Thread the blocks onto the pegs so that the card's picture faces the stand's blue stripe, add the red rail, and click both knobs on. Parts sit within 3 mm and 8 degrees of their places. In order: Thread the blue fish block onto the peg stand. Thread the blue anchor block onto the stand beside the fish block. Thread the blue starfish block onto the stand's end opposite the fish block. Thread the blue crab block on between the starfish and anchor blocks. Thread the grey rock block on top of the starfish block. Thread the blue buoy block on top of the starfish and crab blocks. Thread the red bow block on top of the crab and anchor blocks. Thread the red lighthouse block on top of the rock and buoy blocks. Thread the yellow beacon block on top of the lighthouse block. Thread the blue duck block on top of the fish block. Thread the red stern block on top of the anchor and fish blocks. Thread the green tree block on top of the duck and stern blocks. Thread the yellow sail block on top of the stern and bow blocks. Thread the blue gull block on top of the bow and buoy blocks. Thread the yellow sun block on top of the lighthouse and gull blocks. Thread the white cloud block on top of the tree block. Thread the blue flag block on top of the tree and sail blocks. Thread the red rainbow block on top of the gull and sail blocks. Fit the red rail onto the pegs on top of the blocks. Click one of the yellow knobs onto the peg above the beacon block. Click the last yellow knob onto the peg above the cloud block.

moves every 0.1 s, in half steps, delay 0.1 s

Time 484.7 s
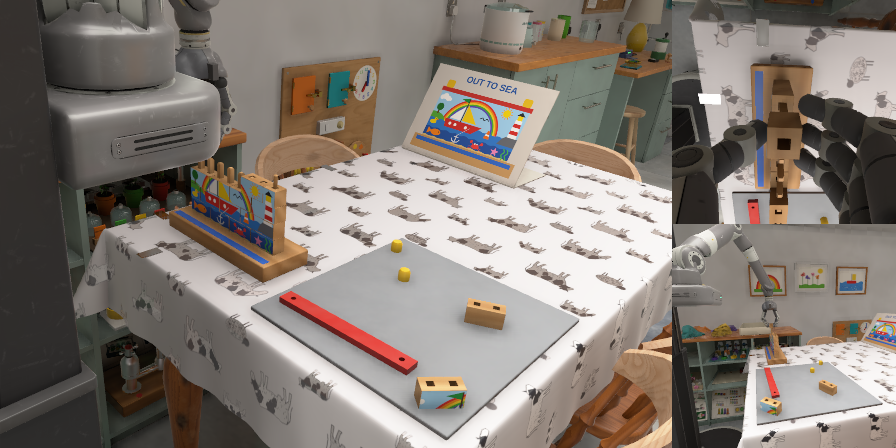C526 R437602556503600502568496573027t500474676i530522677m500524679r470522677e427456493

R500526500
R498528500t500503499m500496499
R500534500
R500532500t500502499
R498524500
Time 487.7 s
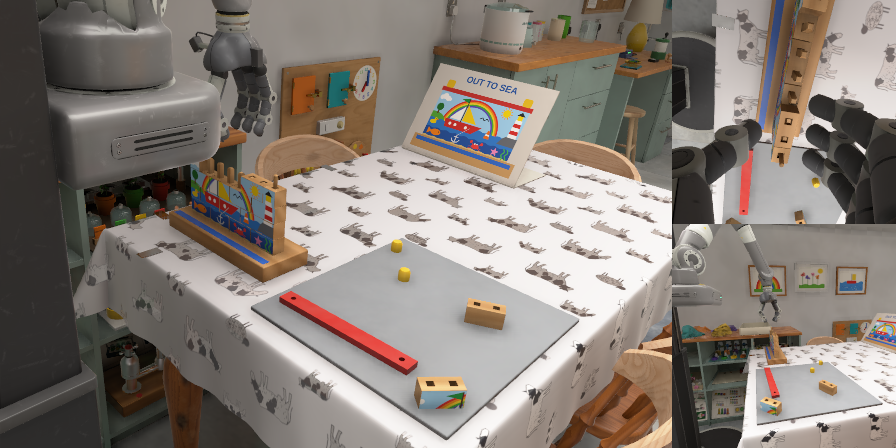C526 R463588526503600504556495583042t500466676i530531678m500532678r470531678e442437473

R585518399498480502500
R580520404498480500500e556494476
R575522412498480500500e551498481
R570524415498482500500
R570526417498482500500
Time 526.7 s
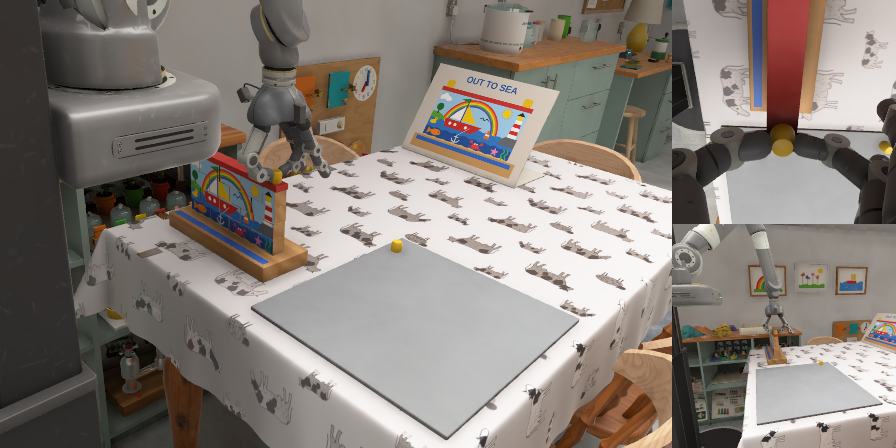C526 R481607516501600501568499573016t500478657i530595676m500518659r470602674e469447479

R500494500t500498500m500501500
Rt500497500m500502500
R500498500t500496499m500502499
Ri500502499m500503499r500501499
Rt500499500i500505497r500504498
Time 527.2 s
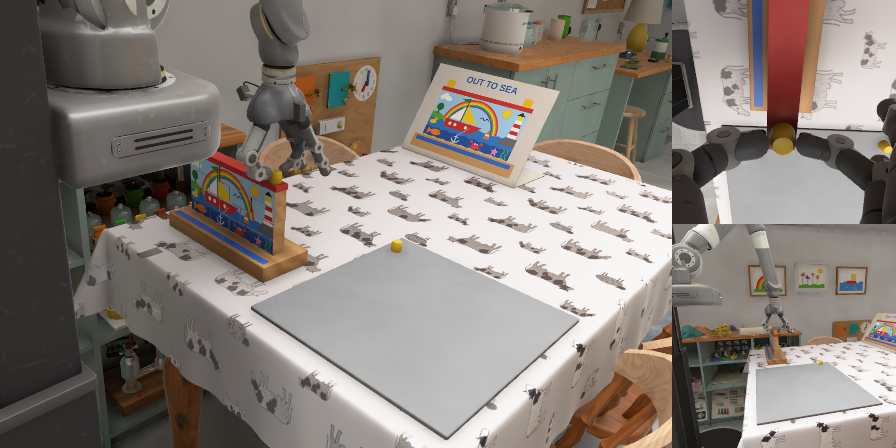C526 R481607516501600501568498573023t500474657i530595676m500521660r470603674e469446479

Ri500515492m500502500r500511492
R500488500t500493501i500517490m500508501r500514490
R500468500i500516490m500509501r500512491
R502454498i500515489r500512491
R510452497i500512491r500508493
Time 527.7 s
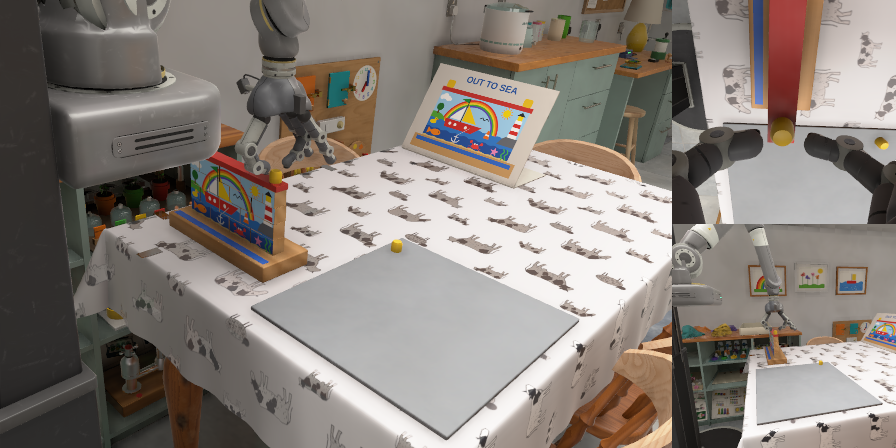C526 R481602516501600502568498573037t500469658i530614665m500529660r470617663e468444477

R531468496500506500500r500506495
R555492494500516500500i500503497
R581514495500530500500i500501499
R602532496500546500500i500501499
R611544501500558500500i500504496
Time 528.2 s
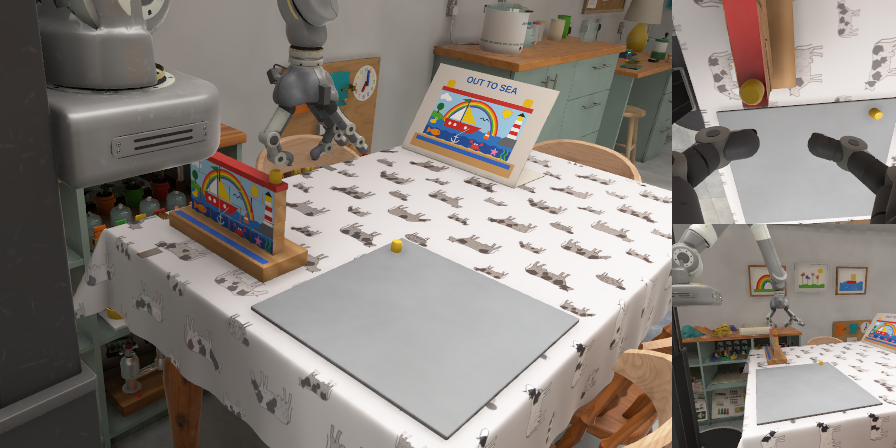C526 R496599515502600502580498560042t500466658i530622660m500531660r470625657e472442472

R611552512500564500500i500503497
R608556525500570498500i500503497
R601558540500572498500i500504496
R595560554500570498500i500504496
R588564563501568496500
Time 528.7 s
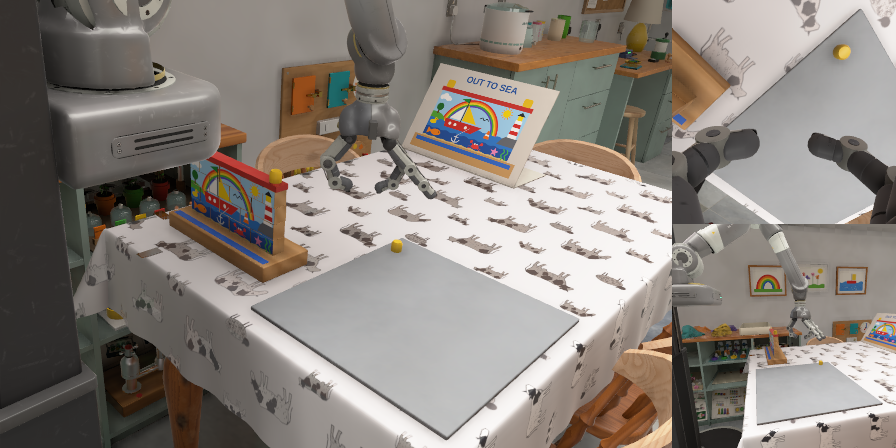C526 R526614522501600499600499498042t500466658i530622659m500531660r470625657e486459483

R578564565501558496500
R566562564503546496500i500503497
R551554554503532496500
R533544537502516498500i500503497
R517528521502506498500
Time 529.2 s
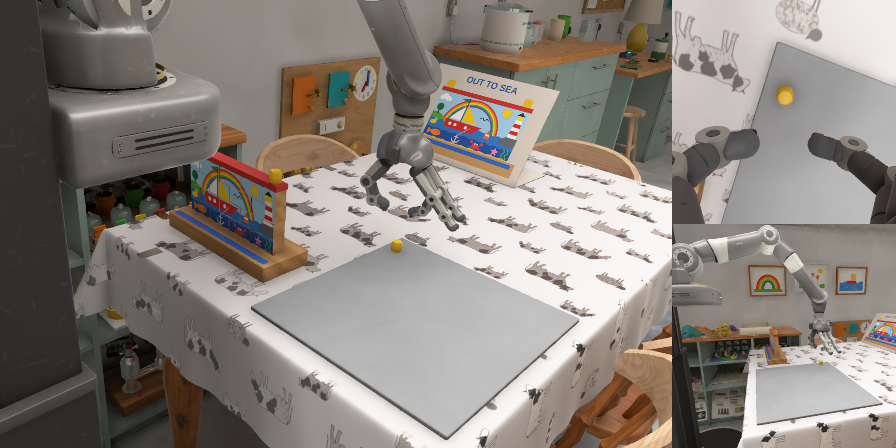C526 R545631538501600498589498454042t500466658i530621660m500531660r470625657e491487496

hold
R498500502
R498500502i500503497
hold
hold
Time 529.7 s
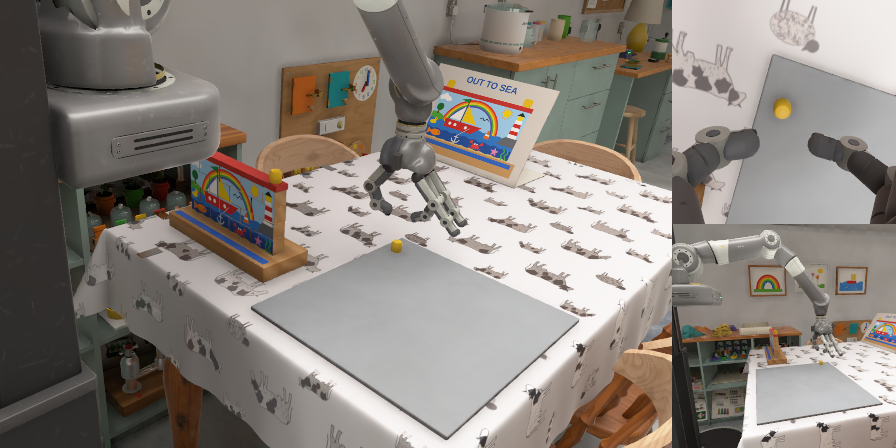C526 R546633540502600499588498453042t500466658i530620661m500531660r470625657e492492498

R500526500502500502500t500502500i500504496m500497499
R500552500t500508498i500502498m500489496r500497502
R502568500502500502500t500503499i500505496m500497499r500499500
R502566500t500508497i500502498m500489496r500498502
R500552498t500500501i500505495m500503502r500503498
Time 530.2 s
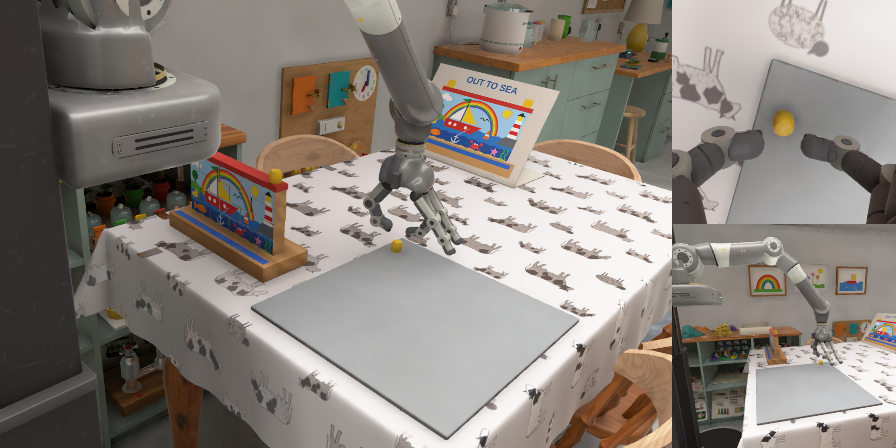C526 R546645540500600499588500453031t500471657i530620661m500525658r470622659e495500498

R500534500t500501501m500499502
R500518502t500502502m500498503
Rt500504501i500506495m500496501
Rt500505500m500495500
Rt500505500m500495500
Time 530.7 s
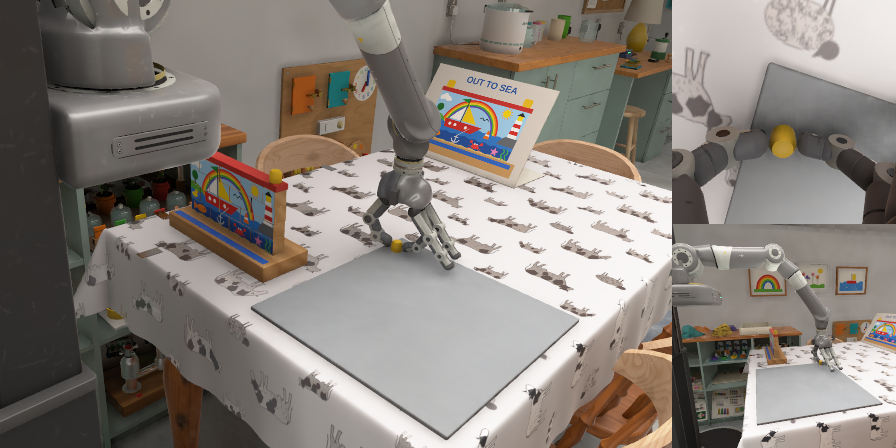C526 R546651540500600500588500453023t500475658i530621660m500521660r470624658e497507498

Rt500501500m500499500
Rt500504497i500499501m500491495r500499501
Rt500510493i500495504m500482489r500495504
Rt500515491i500491507m500475484r500492507
Ri500492506m500477486r500492507
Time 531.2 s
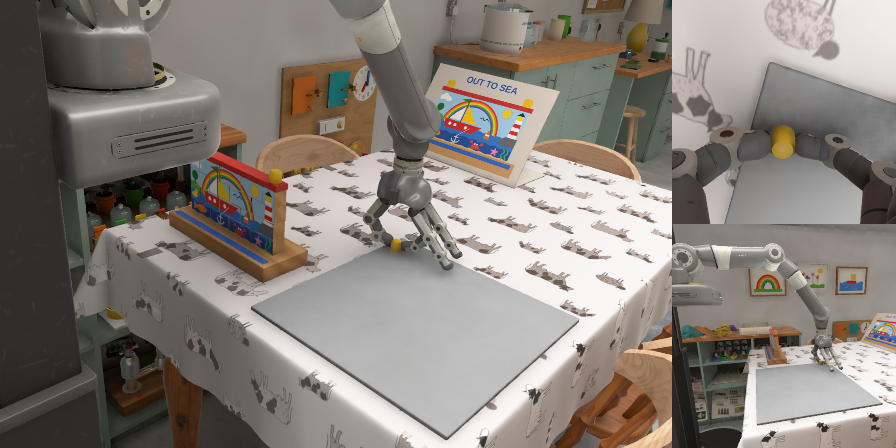C526 R546651540500600500588500453017t500478657i530621660m500518659r470621660e497507498

Rt500515493i500492506m500476487r500492506
Ri500492505r500492506
Ri500492505m500476486r500493505
Ri500492505m500475485r500493504
R498502500i500492505r500496502
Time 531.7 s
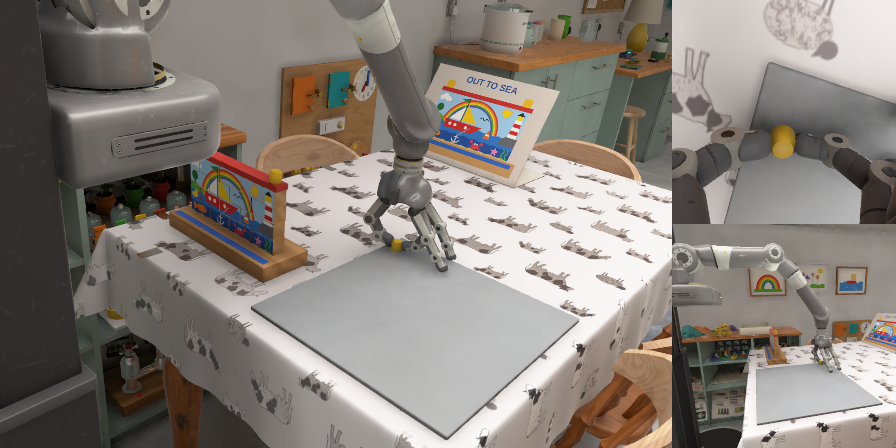C526 R546651540501600500588499453017t500478657i530610668m500518659r470611668e496507498

R498498500i500492505r500496503
R498480500i500492505r500492505
R498458500i500492505r500493504
R491442505i500494503r500500499
R477440509500498502500
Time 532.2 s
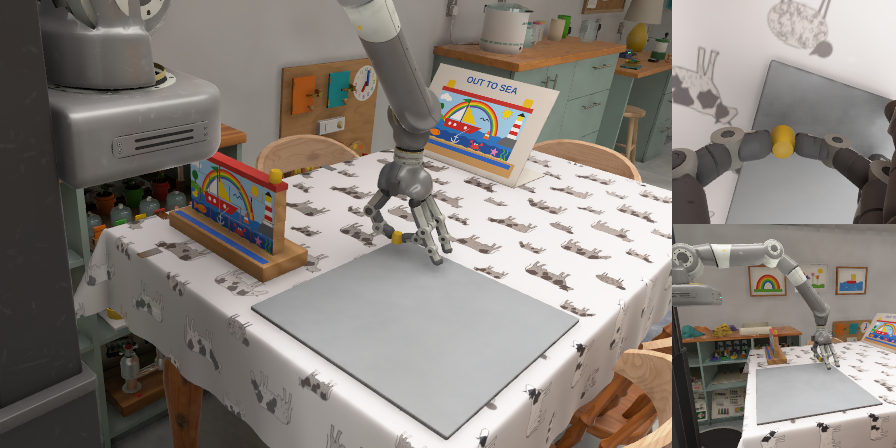C526 R546645540501600500588499453017t500478657i530600674m500518659r470599676e496503498

R448440523500488502500e473442502
R420442535498478500500i500497501
R401444541498468500500
R393446542498460500500
R390448539498456500500
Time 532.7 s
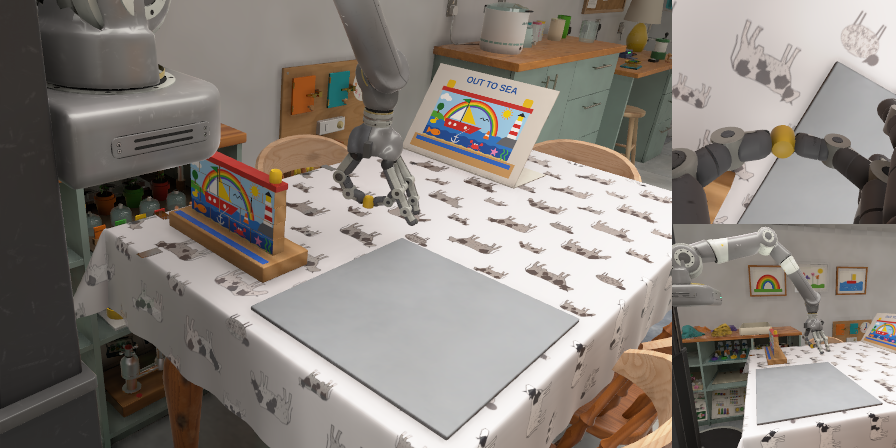C526 R526629548501600500596499472017t500478657i530595676m500518659r470601674e485486500

R388452535498454500500
R384454532500450500500
R383454528500448500500
R382456522498448500500
R380458518498448500500
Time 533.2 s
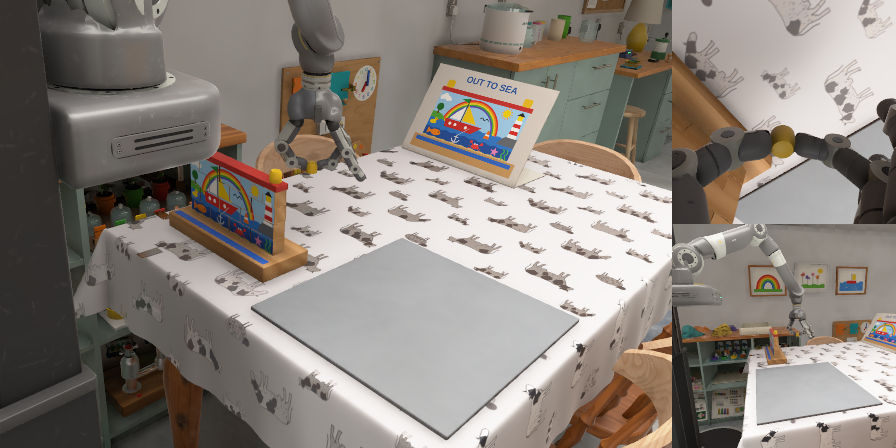C526 R494615557502600501598498519017t500478657i530595676m500518659r470601674e467470500

R379460511498450500500
R378462505500452500500
R379464501500456500500
R379466497500460500500
R386472494498468500500
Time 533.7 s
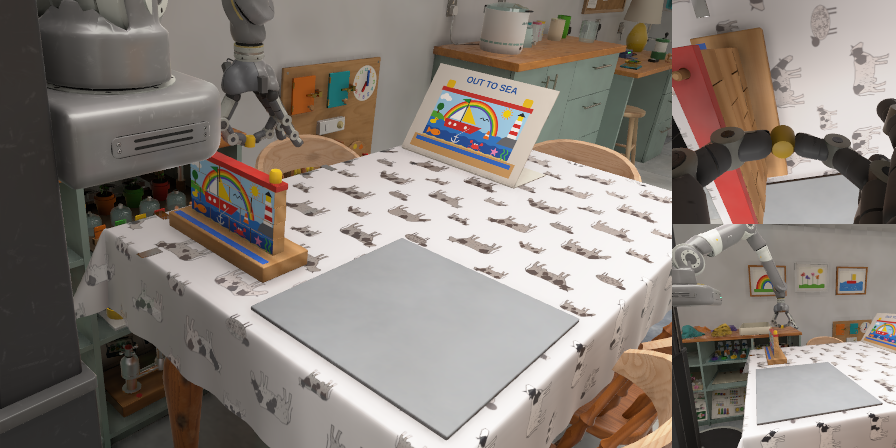C526 R460604559503600502579497561017t500478657i530595676m500518659r470601674e451459496

R396480493498476500500
R424492495500486502500
R452502495500494502500
R478506497
R494502499
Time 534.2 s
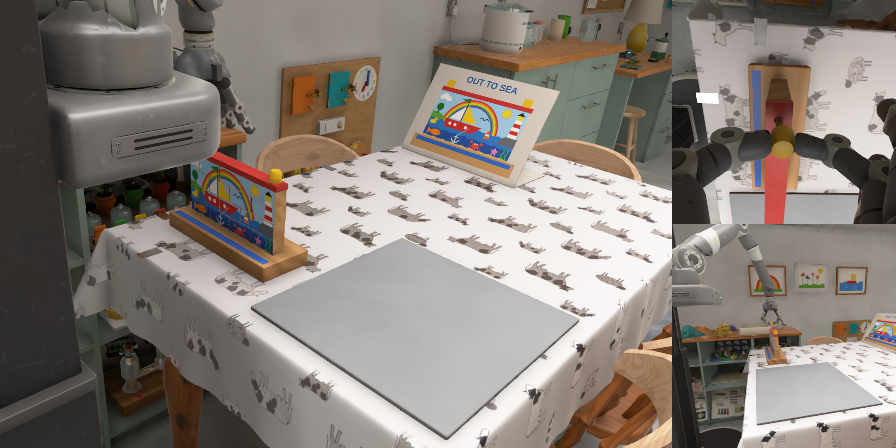C526 R438601557502600502568497573017t500478657i530595676m500518659r470601674e439455493

hold
hold
R500510498
R498520498
R498520500
